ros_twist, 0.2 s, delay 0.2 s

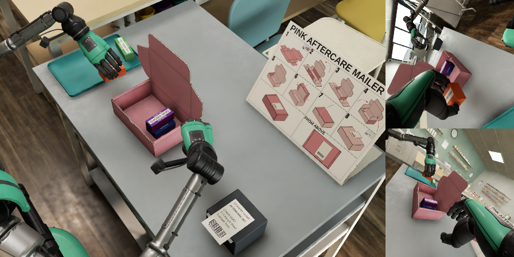R 556 -217 990, 18 34 -92, 45 81 38, 45, tips 15 17 124, 21 77 125, 4 76 125, -12 77 121, -27 79 109. L 546 207 944, 40 -3 -91, 7 100 0, 45, tips 16 -17 124, 21 -76 125, 4 -76 126, -13 -73 122, -28 -72 109. Base. Camera 159 -769 1895, 38 50 -78, 80 -60 0

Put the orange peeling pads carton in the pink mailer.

right_twist: {linear: {x: 0.000, y: 0.000, z: 0.000}, angular: {x: 0.00, y: 0.00, z: 0.00}}
right_gripper: {position: 0.045}
right_thumb: {thumb_x: 0.000, thumb_y: 0.000, thumb_z: 0.000}
right_index: {index_x: 0.000, index_y: 0.000, index_z: 0.000}
right_middle: {middle_x: 0.000, middle_y: 0.000, middle_z: 0.000}
right_ring: {ring_x: 0.000, ring_y: 0.000, ring_z: 0.000}
right_little: {little_x: 0.000, little_y: 0.000, little_z: 0.000}
left_twist: {linear: {x: 0.039, y: -0.243, z: -0.031}, angular: {x: 0.00, y: 0.01, z: 0.16}}
left_gripper: {position: 0.030}
left_thumb: {thumb_x: 0.000, thumb_y: 0.000, thumb_z: 0.000}
left_index: {index_x: 0.000, index_y: 0.000, index_z: 0.000}
left_middle: {middle_x: 0.000, middle_y: 0.000, middle_z: 0.000}
left_ring: {ring_x: 0.000, ring_y: 0.000, ring_z: 0.000}
left_little: {little_x: 0.000, little_y: 0.000, little_z: 0.000}
cmd_vel: {linear: {x: 0.000, y: 0.000}, angular: {z: 0.00}}
